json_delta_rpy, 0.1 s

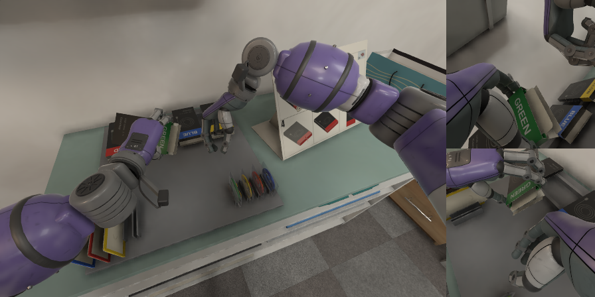R 451 -109 147, -55 16 -82, 69 63 -35, 18, tips 15 30 124, 24 63 126, 6 63 125, -10 40 66. L 532 20 148, 67 -17 -73, -62 41 -67, 84, tips 16 2 125, 24 -97 126, 6 -97 125, -10 -43 56. Base. Head -19 49. Camera 167 -25 488, 62 -21 -76, -32 -95 0

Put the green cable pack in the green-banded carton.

{"right": {"position": {"x": -3.2, "y": -1.7, "z": -0.1}, "rotation": {"roll": 0.9, "pitch": -1.5, "yaw": 3.9}, "grip": 0.19}, "left": {"grip": 0.72}}
